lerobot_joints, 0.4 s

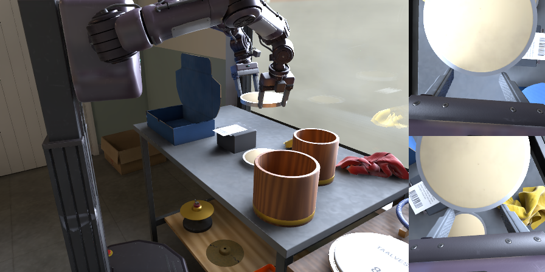R joints 105 12 -119 68 -51 31 -108, 606 0 184, 3 33 -94, 99 -10 0, 80. L joints 108 39 -121 82 -55 27 -117, 592 185 185, 8 -32 -94, -97 -25 1, 80. Torso joints 718. Base. Camera 80 -1013 507, 24 90 -37, 96 -26 -3
{"right_j1.pos": 105.0, "right_j2.pos": 11.8, "right_j3.pos": -119.2, "right_j4.pos": 67.9, "right_j5.pos": -50.6, "right_j6.pos": 30.8, "right_j7.pos": -108.4, "right_grip.pos": 73, "left_j1.pos": 108.5, "left_j2.pos": 38.8, "left_j3.pos": -120.7, "left_j4.pos": 81.6, "left_j5.pos": -55.4, "left_j6.pos": 26.8, "left_j7.pos": -117.1, "left_grip.pos": 73, "t1.pos": 717.5, "forward.pos": 0.0, "left.pos": 0.0, "turn_left.pos": 0.0}

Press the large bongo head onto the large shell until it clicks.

{"right_j1.pos": 104.9, "right_j2.pos": 11.9, "right_j3.pos": -118.9, "right_j4.pos": 68.1, "right_j5.pos": -50.3, "right_j6.pos": 30.8, "right_j7.pos": -108.3, "right_grip.pos": 73, "left_j1.pos": 108.4, "left_j2.pos": 39.0, "left_j3.pos": -120.5, "left_j4.pos": 81.8, "left_j5.pos": -55.1, "left_j6.pos": 27.0, "left_j7.pos": -117.1, "left_grip.pos": 73, "t1.pos": 717.6, "forward.pos": 1.2, "left.pos": -13.2, "turn_left.pos": -0.4}
